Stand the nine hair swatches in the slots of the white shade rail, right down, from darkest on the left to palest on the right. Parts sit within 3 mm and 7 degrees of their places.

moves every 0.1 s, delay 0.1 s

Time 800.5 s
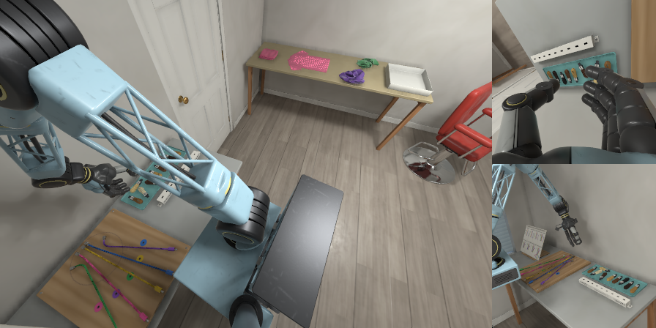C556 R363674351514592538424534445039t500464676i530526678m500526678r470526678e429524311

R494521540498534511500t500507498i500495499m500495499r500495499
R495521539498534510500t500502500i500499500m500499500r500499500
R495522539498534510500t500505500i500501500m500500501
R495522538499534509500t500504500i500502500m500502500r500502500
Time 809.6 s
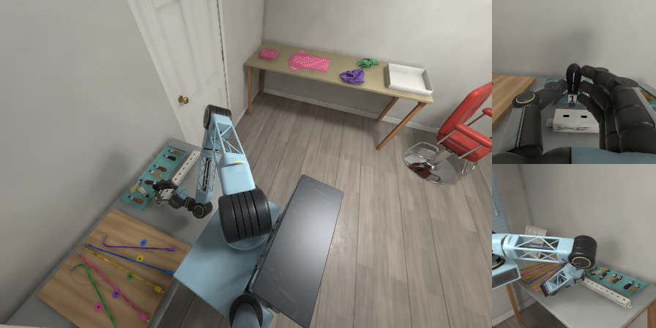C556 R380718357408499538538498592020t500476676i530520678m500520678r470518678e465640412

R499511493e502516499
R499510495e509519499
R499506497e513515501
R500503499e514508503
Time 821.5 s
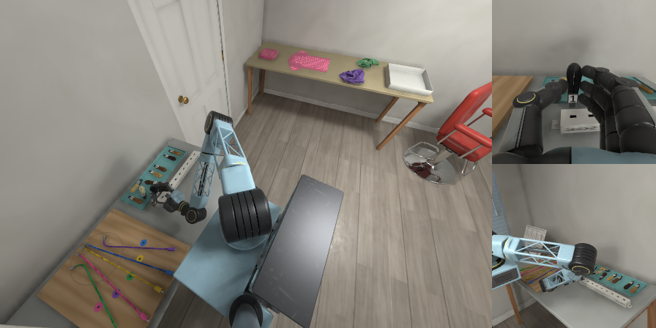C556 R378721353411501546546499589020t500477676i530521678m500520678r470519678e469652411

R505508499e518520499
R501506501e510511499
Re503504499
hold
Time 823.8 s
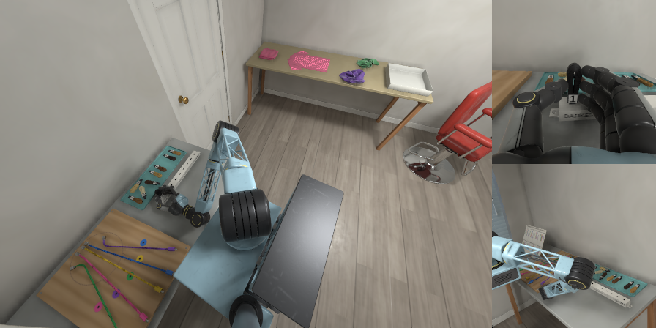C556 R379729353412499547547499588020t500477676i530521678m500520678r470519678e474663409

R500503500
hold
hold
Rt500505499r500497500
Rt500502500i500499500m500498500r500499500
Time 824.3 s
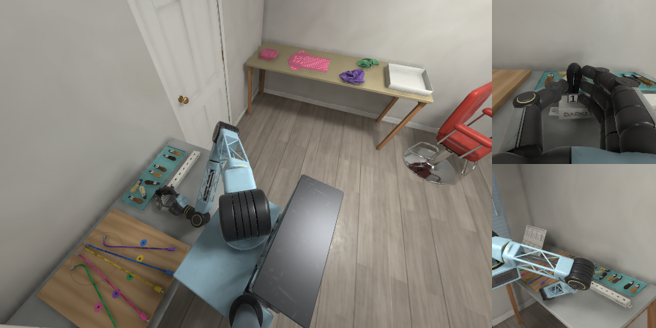C556 R379730354412499547547499588020t500477676i530521678m500520678r470519678e473663409

R502499501t500499500i500501500m500501500r500501500
R503499501
R505499500i500501500m500501500e508501502
R507499500502498500500t500499500i500501500m500501500r500502500e515501503
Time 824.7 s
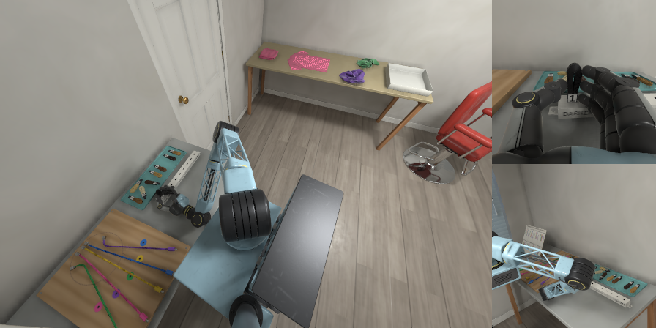C556 R381730354411499547547499589023t500475676i530523679m500522679r470520678e475663409

R509498502505495498500t500497500i500503500m500503500r500503500e520493506
R509498505508490496500i500503500r500503500e518478509
R509498510512485495500m500503500e527464514
R508497514516481493500t500500499i500500499e541458514
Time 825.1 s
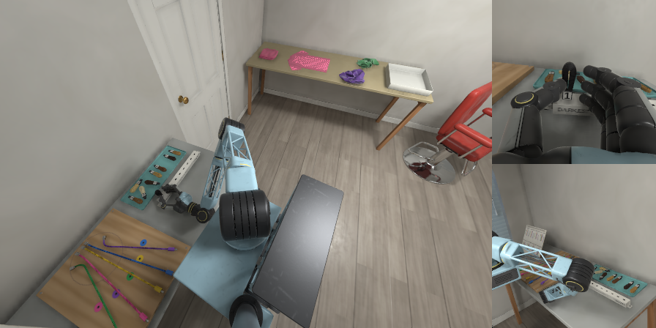C556 R384729356405499531531483594028t500473676i530526679m500525679r470523678e484655413

R508497516517479492500r500501500e536451512
R506498517516479493500m500500499e512441510
R502498518516479493500r500501500
R500497520517479492500
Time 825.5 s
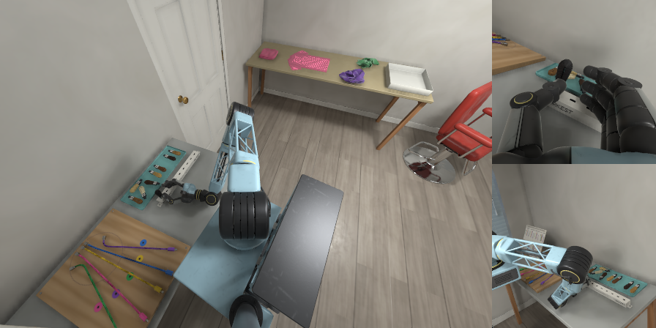C556 R386728362400503506504461592028t500474676i530525678m500525678r470524678e491633417

R501497522518479492500
R500498523519479492500
R497498523519479492500
R496497523519478492500
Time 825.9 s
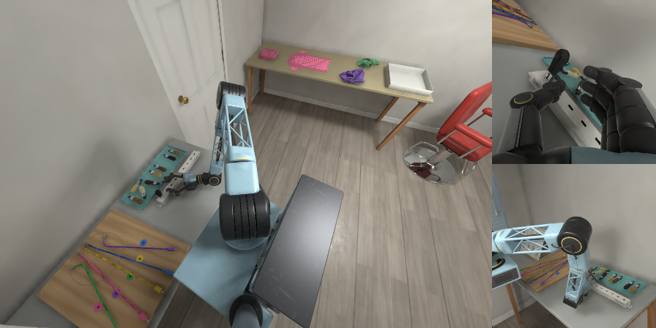C556 R386727371404516479473439575028t500474675i530525678m500525678r470524678e480608414

R496497524519478492500
R495497525519479492500
R494498525519479492500
R493498525519479492500
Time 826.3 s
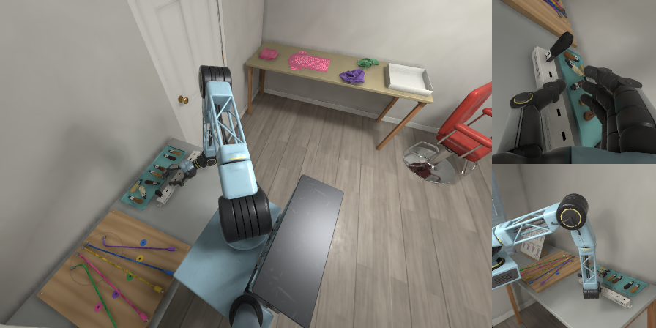C556 R385727381417536457447427543028t500474675i530525678m500525678r470524678e466589407

R492498526519479492500
R492498526519480492500
R491499526520480492500
R490499527520480492500
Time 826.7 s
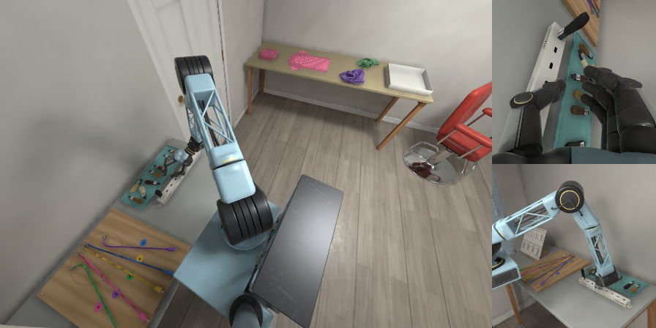C556 R382727393436557448432427503028t500474675i530525678m500525678r470524678e451578397

R489499527520480492500e465485475
R489500528520480492500e466488475
R489501528521480491500e464491474
R488501528521480491500
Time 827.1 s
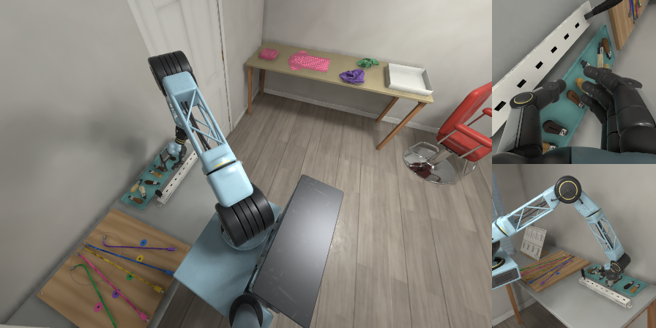C556 R378727405459578453430440462028t500474675i530525678m500525678r470524678e437574387

R487502529521480491500
R487504530521481491500
R486505529521481491500
R486506529521481491500
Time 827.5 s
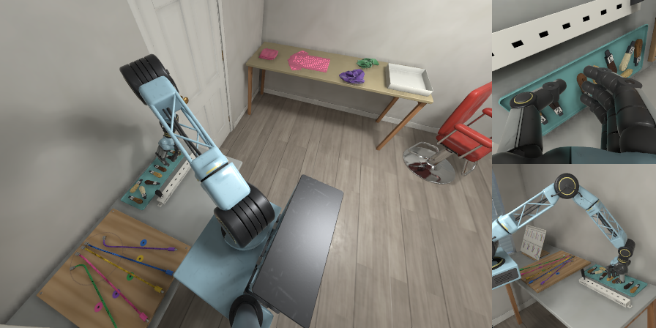C556 R372728420483595473442468425028t500474675i530525678m500525678r470524678e422574376

R487507527520482491500
R488508524518484491500e459516464
R490509519515487493500e459520463
R492510512512490494500e466519468
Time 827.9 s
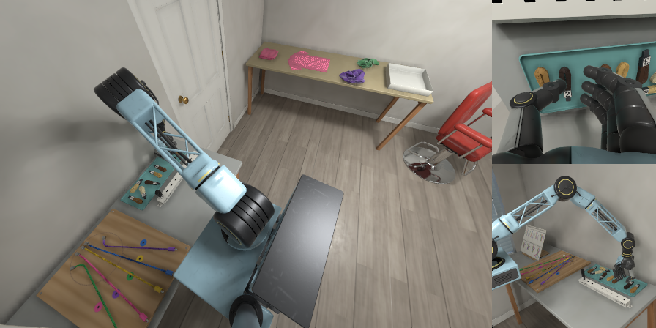C556 R368731430496600492457491410028t500474675i530525678m500525678r470524678e407580363

R496509508508494496500e478515479
R499509505504497498500
R500507502
R500504500
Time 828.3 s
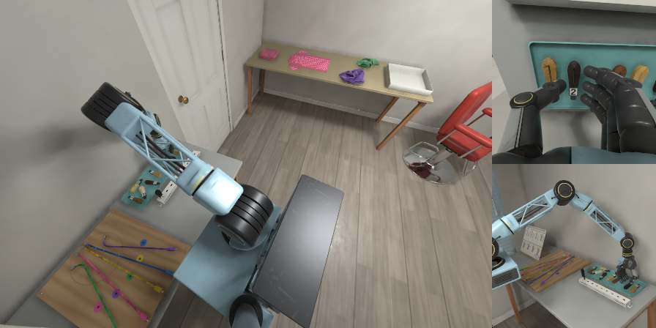C556 R367734433500600499462499407028t500474675i530525678m500525678r470524678e401585358

hold
hold
hold
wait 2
R499505500501499500500
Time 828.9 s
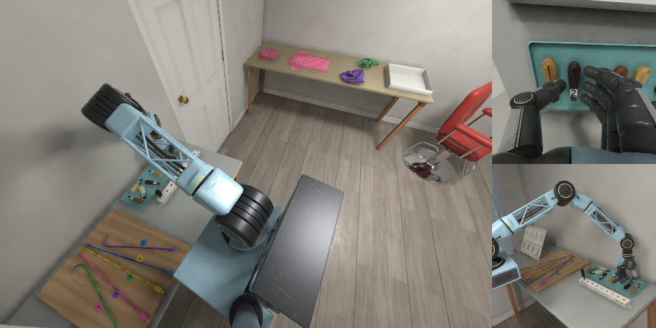C556 R367734433500600499462499407028t500474675i530525678m500525678r470524678e401585357

R499510500501498500500e494509496
R499512499e491513495
R499511499e493512497
R500510500e496510500
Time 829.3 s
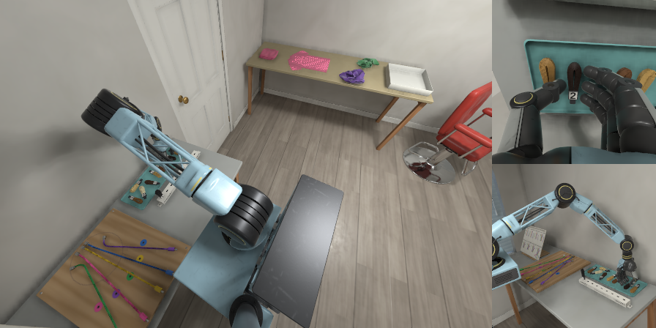C556 R366739433500600500464500407028t500474675i530525678m500525678r470524678e398589356

R501508501
R501506500
R500504499
R500504499t500502500i500498500m500497500r500497500
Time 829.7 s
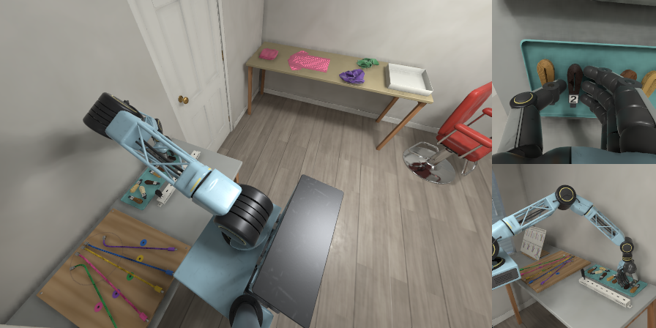C556 R366741433500600500464500407028t500474675i530525678m500525678r470524678e397591356

Rt500503500i500496500m500496500r500496500
hold
Ri500496500m500496500r500495500
Rt500504500i500496500m500496500
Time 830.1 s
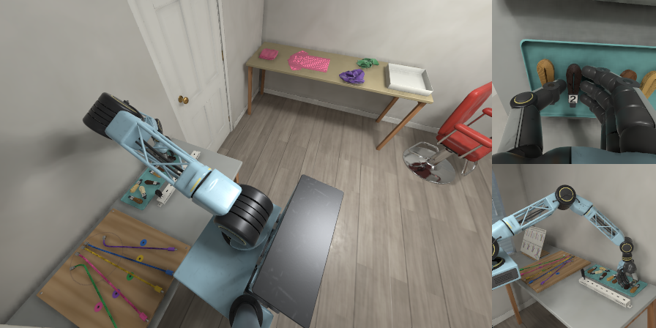C556 R366740433499600500464500407023t500474676i530520678m500521678r470523678e397591356

Ri500496500m500496500r500494499
Ri500496500m500499500
Rt500499500i500501500m500501500r500494500
Rt500501500i500499500m500499500r500499500
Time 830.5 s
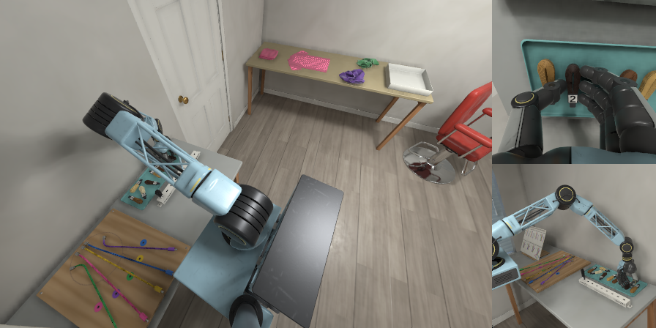C556 R366740433500600501464500407022t500475676i530519678m500520678r470519678e397591356

Rt500504499i500498499m500497499
Rt500506498i500497499m500496499r500500499
Rr500499499
hold
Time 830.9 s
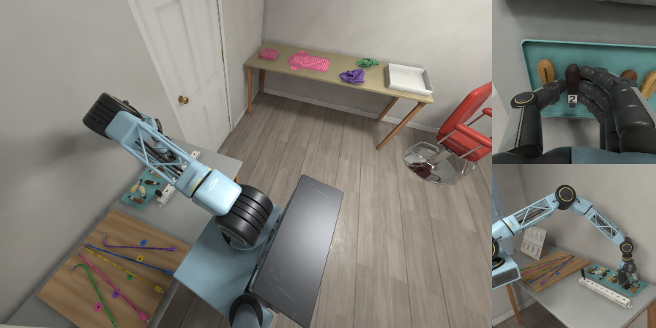C556 R366741433500600500464500407021t500475675i530518678m500519678r470519678e397591356

hold
R501499498499501500500
R502494498498503501500
R502490496494506503500
R504488492490510504500
R506488487486515506500
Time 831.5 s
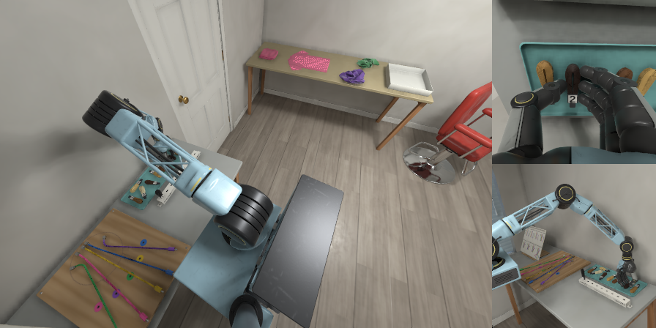C556 R367738431497600495458494409021t500475675i530518678m500519678r470519678e400588359

R506488481482518508500
R507489479480520509500
R508490479480520509500e530490531
R508491478480520509500
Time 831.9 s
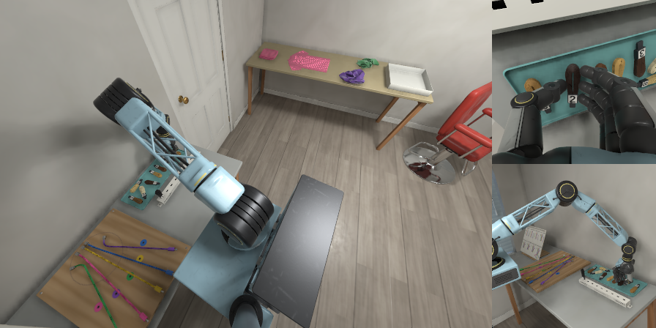C556 R370733422480593471436465432021t500475675i530518678m500519678r470519678e410583369

R509491477479520509500
R508492478479520509500
R508493478479520509500
R508493478479520509500
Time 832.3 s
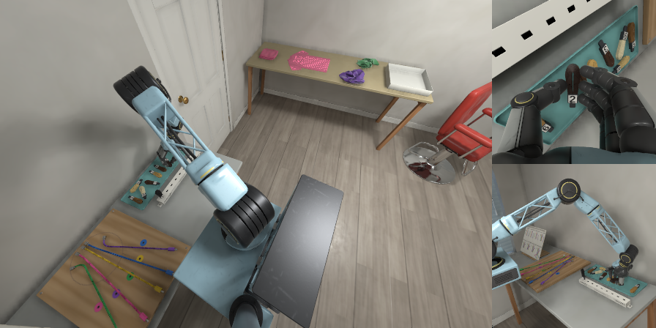C556 R373730412458579455426441466021t500475675i530518678m500519678r470519678e422581380

R508493478479519509500
R508494478479519509500
R508495477479520509500
R508495477479520508500e532509525
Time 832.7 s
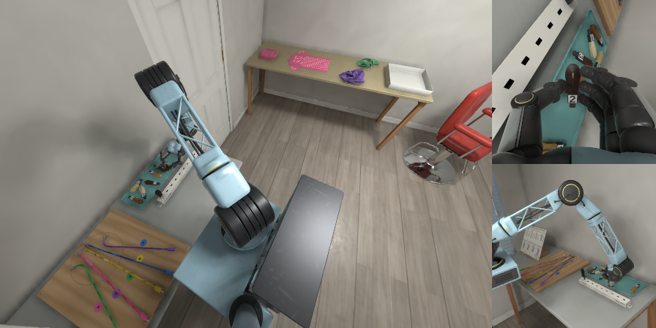C556 R376727402436558450430429507020t500475675i530518678m500519678r470519678e434582389

R508494478479520508500
R508495478479520508500
R508496477479519509500
R507496478479519508500
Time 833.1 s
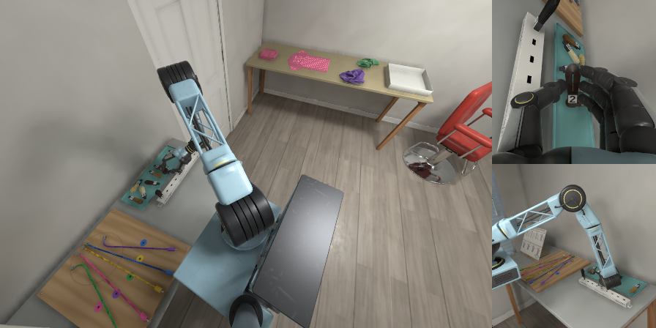C556 R378725394419538456444429543020t500475675i530518678m500519678r470519678e446587398

R507495479479520508500
R507496478479520508500
R506496478480520508500
R506497478480519507500
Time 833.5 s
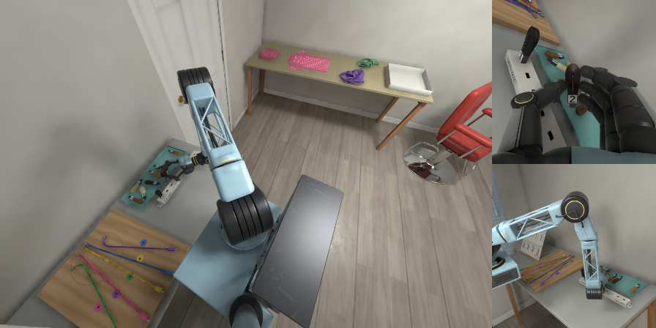C556 R381722385405518474468443576020t500475675i530518678m500519678r470519678e457596406

R506497478480519507500
R505497479480520508500
R505497479480520508500
R504498479480520507500
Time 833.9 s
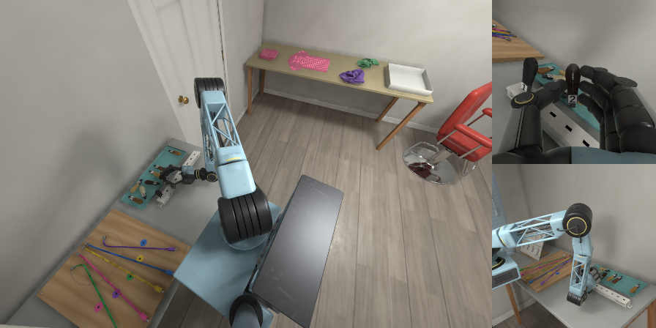C556 R383720375400503503502471596020t500475675i530518678m500519678r470519678e466611412

R504499479480519507500
R503500481482518506500
R502502484485516505500
R501503487488512504500
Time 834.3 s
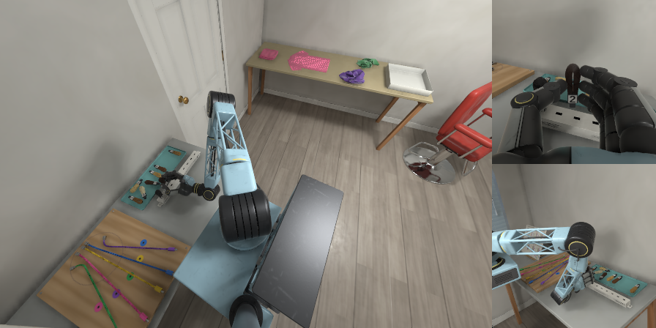C556 R384720368405499530530498595020t500475675i530518678m500519678r470519678e473629414

R500504490491509504500
R500504494495505503500
R500505495498502501500
R499503497
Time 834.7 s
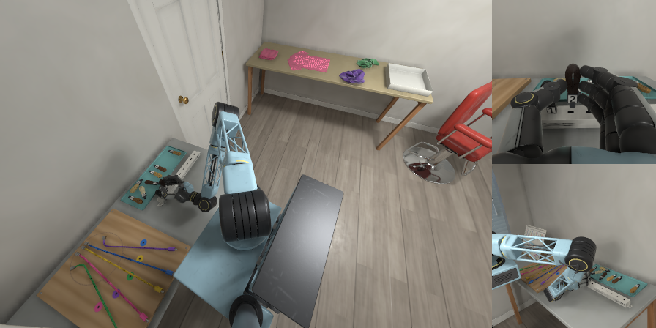C556 R385722365408499538538507592020t500475675i530518678m500519678r470519678e475639414

hold
hold
hold
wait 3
R500502500
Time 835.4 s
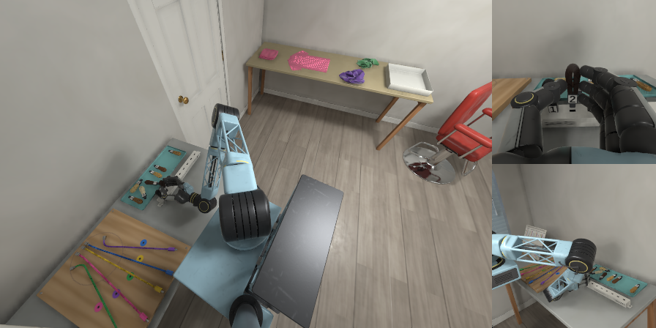C556 R384722365408499538538507592020t500475675i530518678m500519678r470519678e475640414

R499504500500501500500
R499505500499501501500
R499505500
R500505500
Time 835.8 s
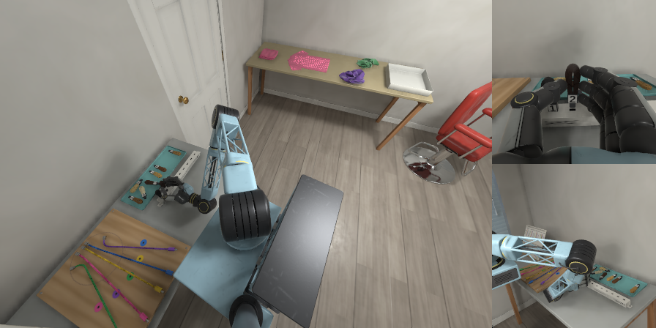C556 R384724365408498539539509592020t500475675i530518678m500519678r470519678e475642414

R500504499
R500503499
R500503500501500500500
R500503500
